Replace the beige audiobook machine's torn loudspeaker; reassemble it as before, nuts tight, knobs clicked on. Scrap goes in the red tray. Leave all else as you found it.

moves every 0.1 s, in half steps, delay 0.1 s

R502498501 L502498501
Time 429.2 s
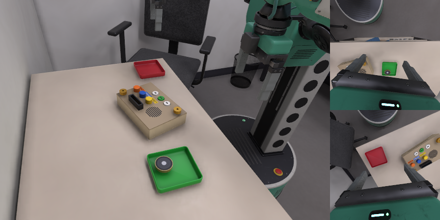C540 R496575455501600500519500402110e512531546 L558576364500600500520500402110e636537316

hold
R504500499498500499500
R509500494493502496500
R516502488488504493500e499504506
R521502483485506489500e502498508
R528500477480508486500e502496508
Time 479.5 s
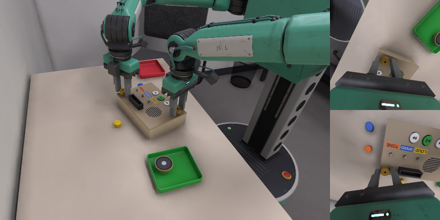C540 R472619406500600500577500436032e482556498 L518617386500600500426500432033e585531328

R502496500498626499500 L502498500500626502500e502520491
R502498500500626500500 L502500501500626500500
R502498500500624500500e501500494 L502498500500624500500e499516496
R504498499500624500500 L504498499500624500500
R502498501498624500500e500500498 L502498500500624500500
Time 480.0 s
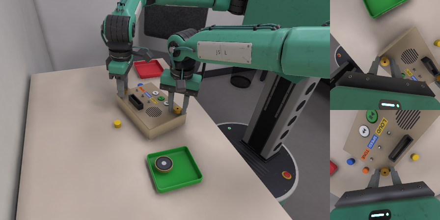C540 R472619406500600500477500403032e482556498 L518617386500600500407500536033e586536326

R502498501498626499500 L502498501500626500500
R502498500498618499500e499500496 L502498501500618500500e498516499
R502498500500576500500 L502500500500574500500
L502498500500530500500
hold
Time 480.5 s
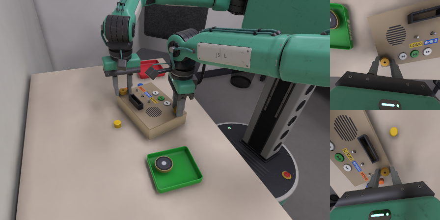C540 R472619406500600500406500466032e482556498 L518617386500600499479500598033e586540325

R502498501500500500500
hold
R502498500500492500468 L502498500500490502468
R502498500500450500500 L502498500500450502500
R502498500500404500500 L502498500500404500500e497490505
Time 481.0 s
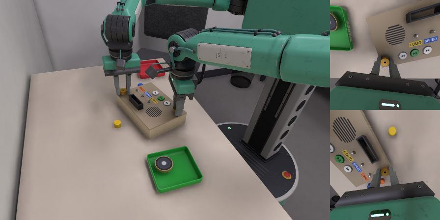C540 R472619406500600500407500463024e482556498 L518617386500600500475500597024e586540325

R502498500500380502500 L502498500500382500500
R502498500500376502500e501498496 L502498500500376500500e497484507
R502498500500376502500 L502498501500374500500
R502498500500376502500 L502498501500376500500e497484507
R502498500500376502500 L502498500500376500500
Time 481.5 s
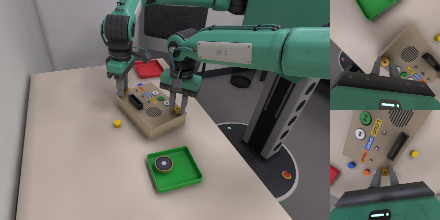C540 R472619406501600500487500401023e482556498 L518617386500600500403500525024e586536326

R502498500500374502500e501500496 L502498500500374500500e496484509
R502498501501374504500 L502498500500374500500
R502500501501374504500 L502498500498374500500e495478514
R502500500500376502500e499500496 L502498500498376500500
R502500500500374502500 L502498500498376500500
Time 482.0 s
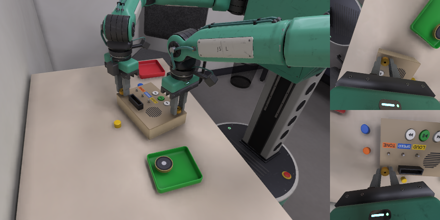C540 R472619406500600500584499446023e482556498 L518617386500600500435500424024e586531328

R504500499500376502500 L502498500498376500500e495478514
R504500499501374504500 L502498500500374500500e494474518
R504500499501376504500 L502498500500376500500
R504500499501374504500e499498496 L502498500498376500500e494474520
R504500499500376502500 L502498500500376500500e493472522
